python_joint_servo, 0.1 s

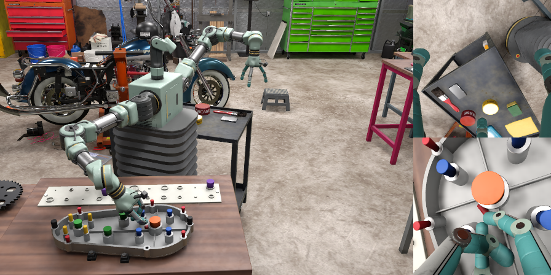R joints 95 112 -103 85 -84 81 -121, 267 -643 1052, 43 32 -84, -35 -81 -48, 17, tips 0 28 102, 9 5 147, -9 5 147. L joints -17 129 22 94 -87 106 -107, 414 435 1300, 0 0 -100, 0 -100 0, 142, tips 0 82 147, 71 -41 147, -71 -41 147. Torso joints 484. Base. Camera 840 -1623 1909, -29 86 -42, 94 33 1
right.servo_j([1.657, 1.958, -1.794, 1.486, -1.458, 1.416, -2.108])
right.gripper.move(0.017)
right.move_thumb(0.000, 0.028, 0.102)
right.move_index(0.009, 0.005, 0.147)
right.move_middle(-0.009, 0.005, 0.147)
left.servo_j([-0.300, 2.255, 0.382, 1.637, -1.512, 1.856, -1.869])
left.gripper.move(0.142)
left.move_thumb(0.000, 0.082, 0.147)
left.move_index(0.071, -0.041, 0.147)
left.move_middle(-0.071, -0.041, 0.147)
torso.move(0.484)
base.move(0.000, 0.000, 0.000)

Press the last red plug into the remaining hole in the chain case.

right.servo_j([1.674, 1.950, -1.851, 1.483, -1.433, 1.367, -2.102])
right.gripper.move(0.016)
right.move_thumb(0.000, 0.027, 0.100)
left.servo_j([-0.300, 2.253, 0.382, 1.639, -1.513, 1.855, -1.867])
